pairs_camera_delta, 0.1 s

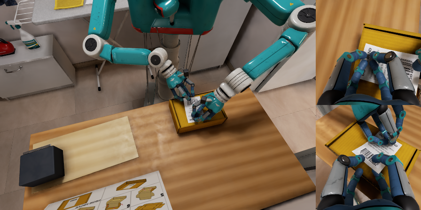R 135 -37 727, 63 73 25, -76 53 37, 24, tips 0 -18 123, 18 0 123, 0 19 123, -25 0 123. L 162 49 692, -55 62 56, -81 -57 -17, 11, tips 0 14 123, 13 0 123, 0 -11 122, -12 0 122. Base. Camera 708, -1 -49 -87

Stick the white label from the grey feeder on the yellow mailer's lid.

R: position x=-10 y=-13 z=+9 rotation rx=+0.2 ry=+0.0 rz=+0.0 grip=-1 index index_x=+0 index_y=+0 index_z=+0 middle middle_x=+0 middle_y=-1 middle_z=-1 ring ring_x=+5 ring_y=+0 ring_z=+0 | L: position x=+1 y=+3 z=+5 rotation rx=+0.2 ry=+0.2 rz=-0.1 grip=+11 thumb thumb_x=+0 thumb_y=+0 thumb_z=+0 index index_x=+0 index_y=+0 index_z=+0 middle middle_x=+0 middle_y=-11 middle_z=+4 ring ring_x=-9 ring_y=+0 ring_z=+4 | base forward=+0 left=+0 turn_left=+0.0
